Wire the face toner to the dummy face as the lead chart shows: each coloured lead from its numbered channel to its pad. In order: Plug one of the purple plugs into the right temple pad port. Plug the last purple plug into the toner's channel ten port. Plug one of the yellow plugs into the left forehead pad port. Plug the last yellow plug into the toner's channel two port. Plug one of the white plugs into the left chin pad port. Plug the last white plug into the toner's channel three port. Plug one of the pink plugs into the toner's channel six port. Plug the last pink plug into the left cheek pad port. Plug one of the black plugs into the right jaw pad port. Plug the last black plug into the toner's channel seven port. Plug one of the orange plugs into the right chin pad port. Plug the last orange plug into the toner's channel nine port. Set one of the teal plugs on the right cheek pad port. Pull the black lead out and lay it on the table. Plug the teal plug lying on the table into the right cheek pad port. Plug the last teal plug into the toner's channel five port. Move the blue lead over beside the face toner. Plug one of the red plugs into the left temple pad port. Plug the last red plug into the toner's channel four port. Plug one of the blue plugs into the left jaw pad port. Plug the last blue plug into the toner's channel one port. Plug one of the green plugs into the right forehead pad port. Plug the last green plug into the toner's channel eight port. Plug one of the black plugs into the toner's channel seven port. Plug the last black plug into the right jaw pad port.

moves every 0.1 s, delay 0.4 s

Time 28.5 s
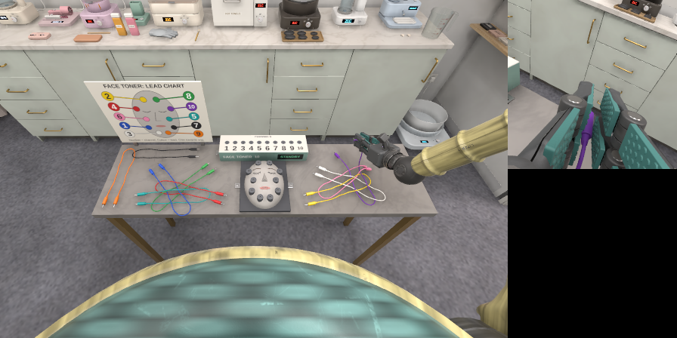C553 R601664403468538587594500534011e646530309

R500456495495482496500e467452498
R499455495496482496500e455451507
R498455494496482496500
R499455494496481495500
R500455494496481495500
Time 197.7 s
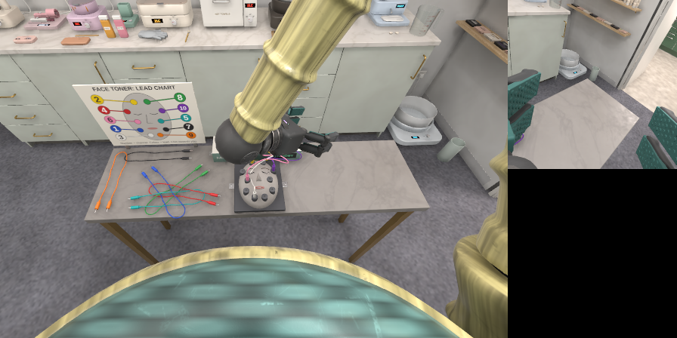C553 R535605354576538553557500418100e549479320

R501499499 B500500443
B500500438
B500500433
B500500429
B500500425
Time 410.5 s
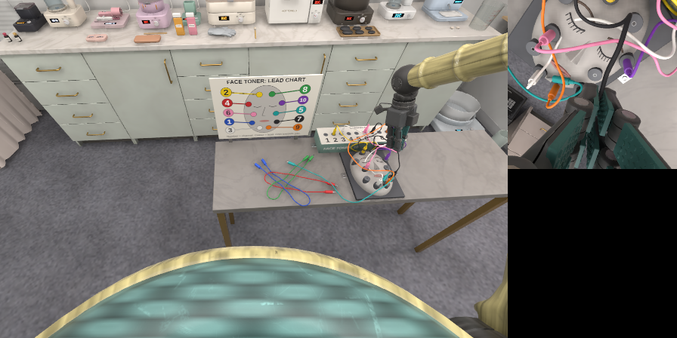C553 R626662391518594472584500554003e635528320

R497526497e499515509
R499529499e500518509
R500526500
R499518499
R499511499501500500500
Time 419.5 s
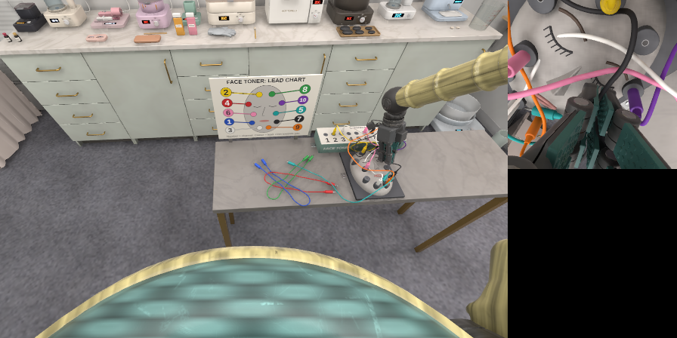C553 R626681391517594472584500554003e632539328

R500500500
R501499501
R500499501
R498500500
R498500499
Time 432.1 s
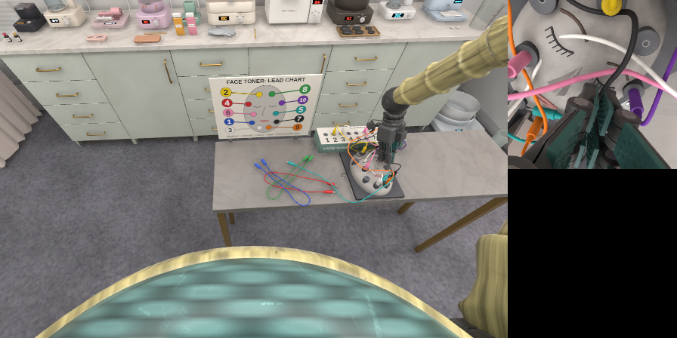C553 R626681391517594472584501554003e618531335

hold
R499502500
R499504500
R500503500
hold
hold
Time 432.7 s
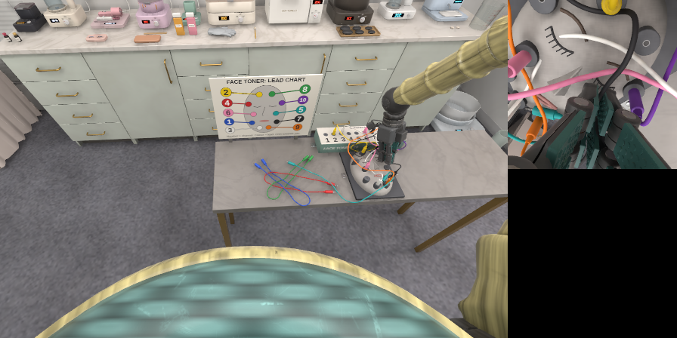C553 R626681391517594472584501554003e618531335

hold
R499498500
R499496500e492494502
R499492500e488490503
R499488500e491488500
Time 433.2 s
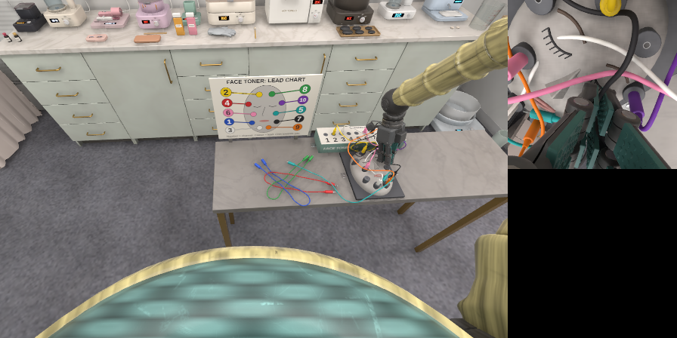C553 R626682391517594472584501554003e618532335

R500485499e496488497
R500482499e499487494
R500475500e501483491
R499469500e501479489
R499470500500500499500e501481489
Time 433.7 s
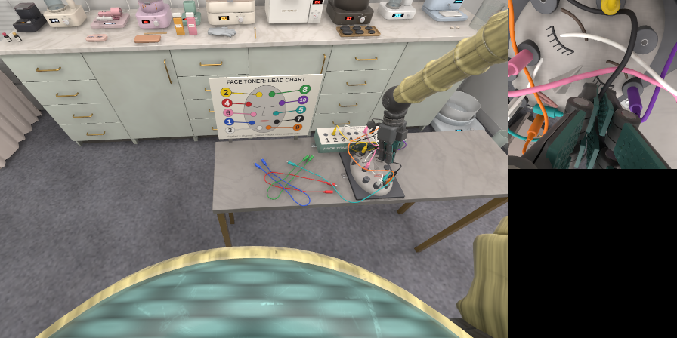C553 R626679391517594472584501554003e615528336

R499477500
R499488500
hold
hold
hold
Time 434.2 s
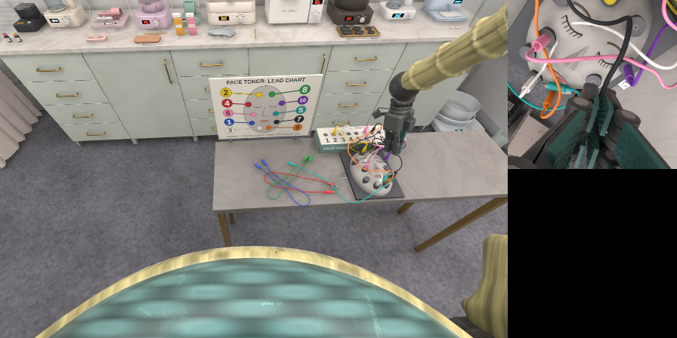C553 R626666391518595473584500554003e615519331

R499486499
R496474499501499501500
R481471498500497503500e501481487
R465474498499494505500e499483489
R452478500498491509500e500488492
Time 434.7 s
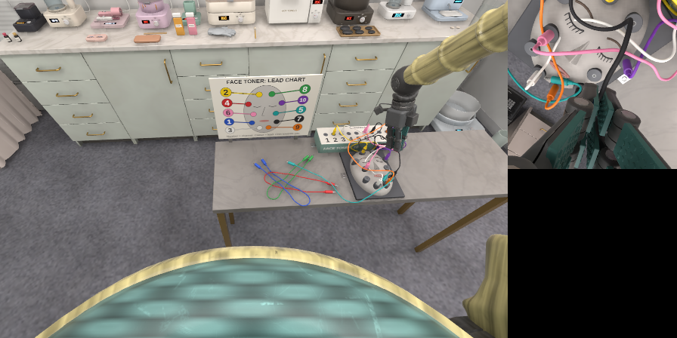C553 R626662391518594472584500554003e614515329

R444481501497490512500e504496495
R447492496496490514500e511507498
R455501494496490515500e518515498
R463504495497491517500e521518497
R467506495497492518500e522521497
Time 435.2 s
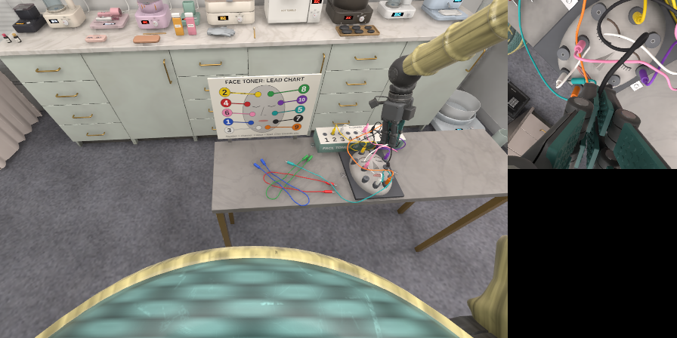C553 R610652390510596472578510562003e613509324

R464504495498492517500e522523498
R462504495499492517500
R462505495500492517500
R464506495500493518500
R465507495501493518500e520529499
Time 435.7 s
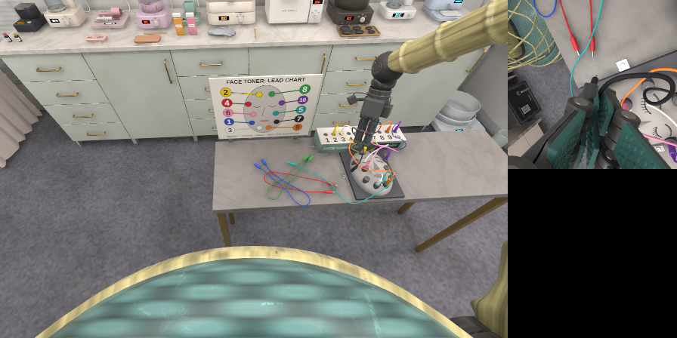C553 R588652388489594467559533573003e623518323

R465508495502494518500e521532499
R464508495503495518500e518530499
R463508495504495518500e516531500
R463509495504495518500e515533500
R463510495505496518500e514535500
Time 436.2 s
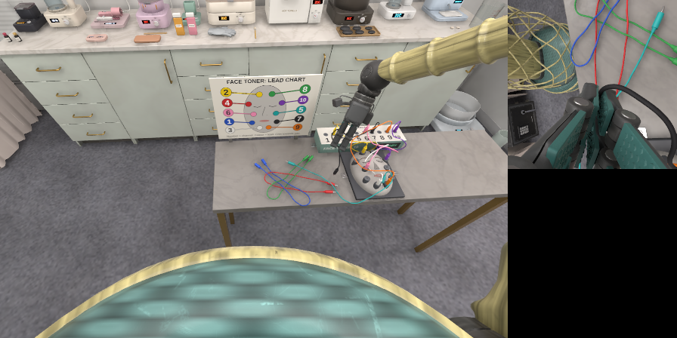C553 R571655386468588464538546580003e631528324

R463511494506497518500
R460510493507497518500
R455510490509496518500
R449511487510496517500e506541503
R443512485511496516500
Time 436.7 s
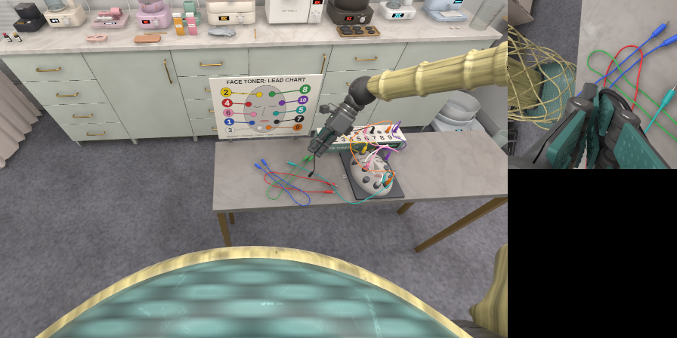C553 R550661384443575467513548587003e639548324

R434513482513495514500
R423515478514495512500
R487495497498500495500e508498492 B500500500
hold
hold
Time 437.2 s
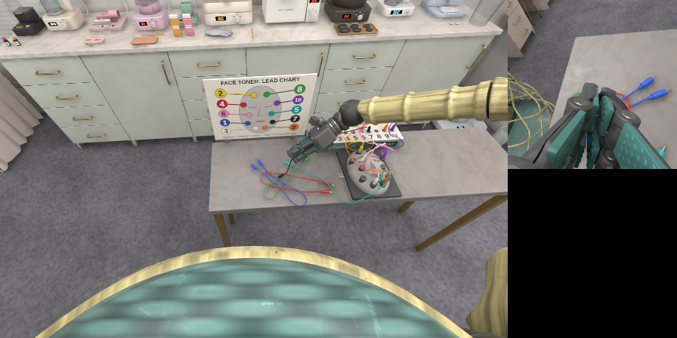C553 R530669384422558477501538593003e635566322

R456502498501496494500
R461502506500495497500
R468502506500493500500
R481499496501492501500
R504494481503494501500e518509485
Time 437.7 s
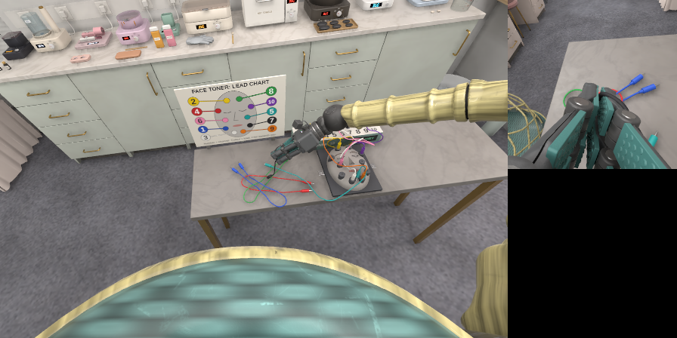C553 R508670385419556480502535594003e611566331

R517494475503495500500e520504482
R511498478502494499500
R496502488
R489504494501495497500
R488500493501498497500
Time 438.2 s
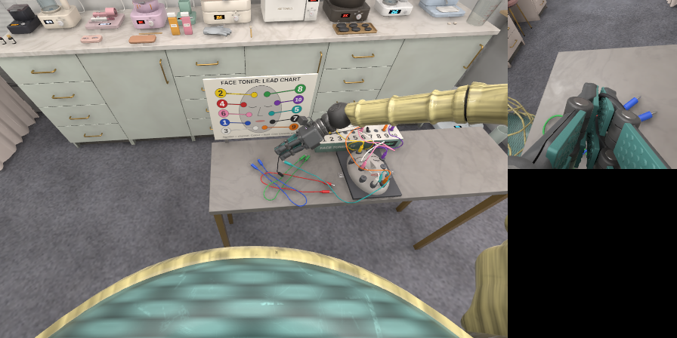C553 R527670388419556481504537593003e639569324

R488498493
R487498495
hold
hold
hold
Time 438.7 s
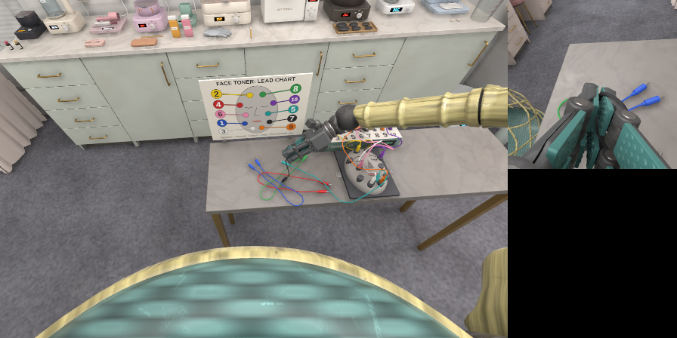C553 R525670385419555480502536593003e629568324

R492499495
hold
hold
hold
hold
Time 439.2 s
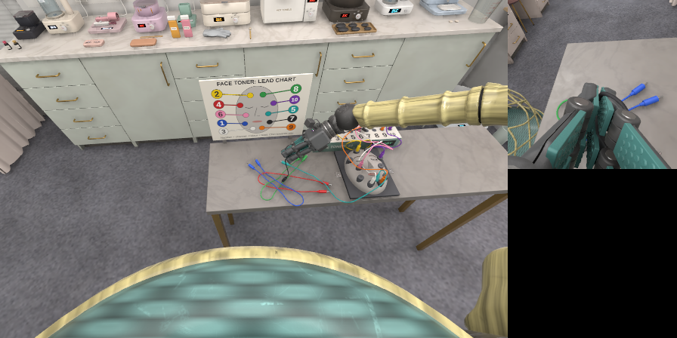C553 R526669386420556481503536593003e633567324

hold
hold
hold
hold
hold
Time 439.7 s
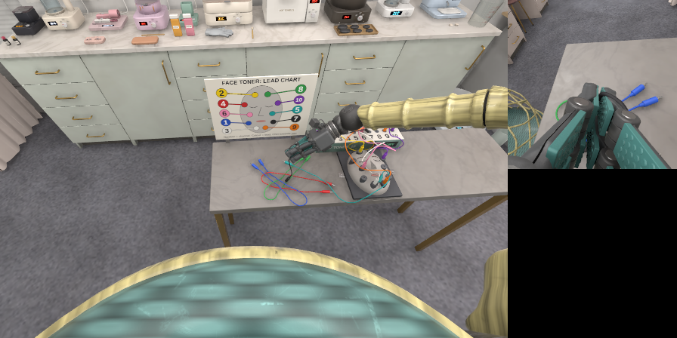C553 R533669386420556481503536593003e642568322

hold
hold
hold
hold
hold
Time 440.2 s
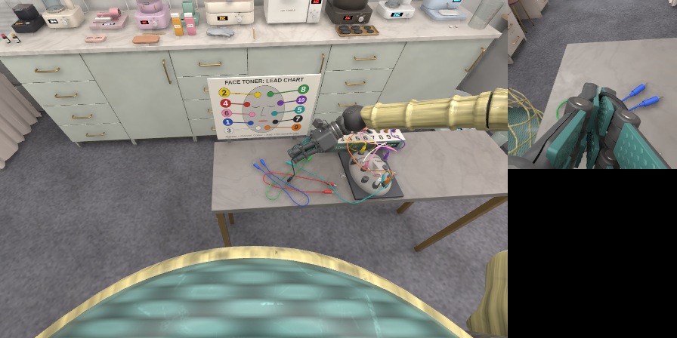C553 R537669386420556481503536593003e646569321

hold
hold
hold
R492499495
hold
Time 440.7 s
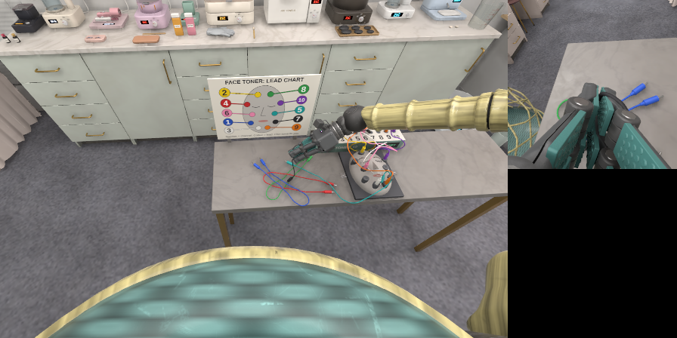C553 R537669386420556480502536593003e646569321

hold
hold
hold
hold
hold
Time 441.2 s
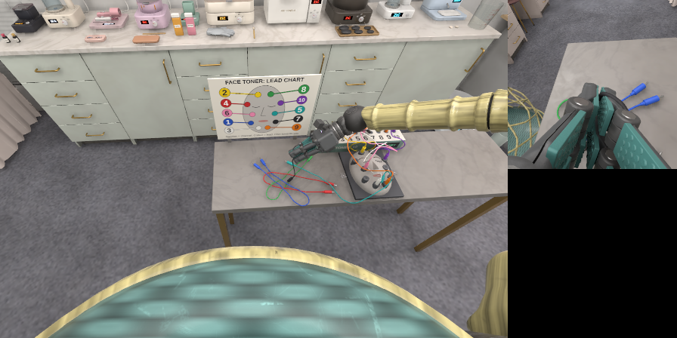C553 R537669386420556480502536593003e646569320

hold
hold
hold
hold
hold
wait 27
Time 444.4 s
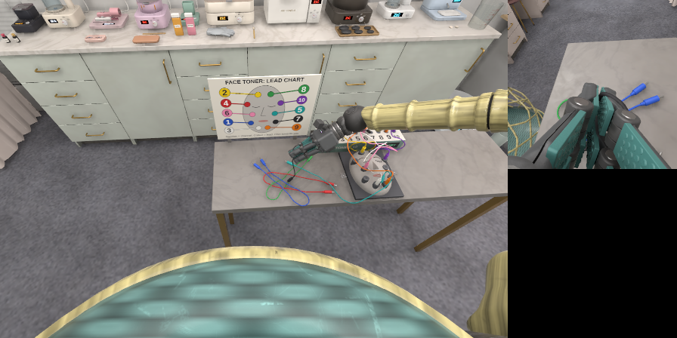C553 R537669386420556480502536593003e646569321

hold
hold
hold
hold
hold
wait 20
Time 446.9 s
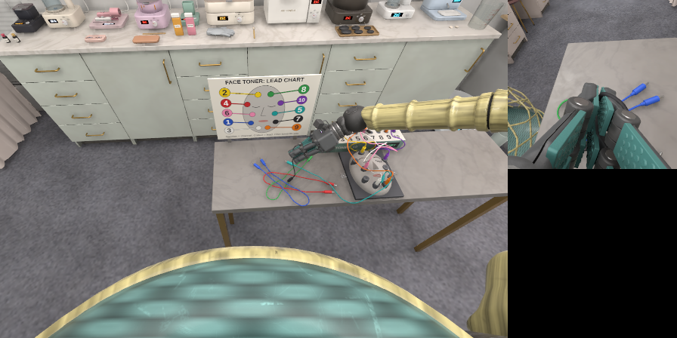C553 R537669386420556480502536593003e646569321

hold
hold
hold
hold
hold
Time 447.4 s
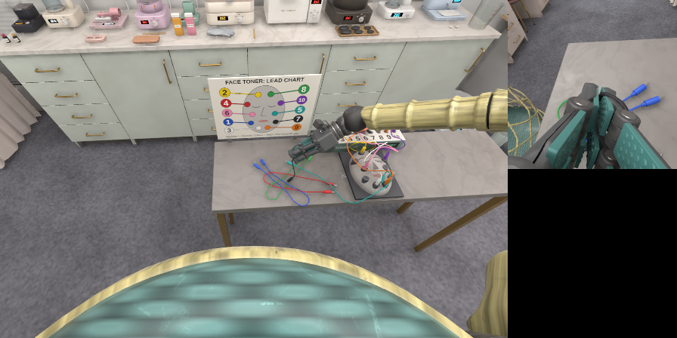C553 R537669385420556480502536593003e646569321

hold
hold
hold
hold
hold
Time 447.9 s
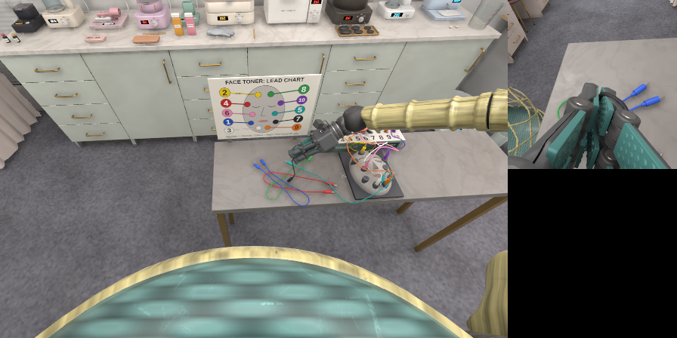C553 R537669385420556480502536593003e646569321

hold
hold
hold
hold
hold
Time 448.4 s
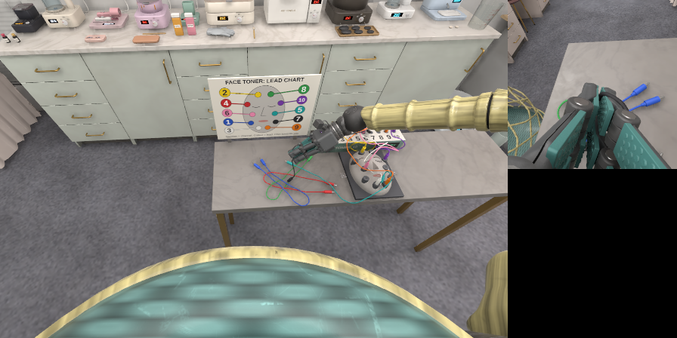C553 R537669385420556480502536593003e646569321

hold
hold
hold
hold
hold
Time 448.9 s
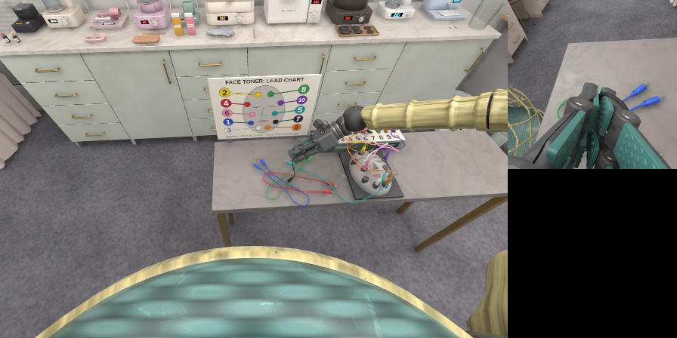C553 R537669385420556480502536593003e646569321

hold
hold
R500495502
R508491507
R517486514
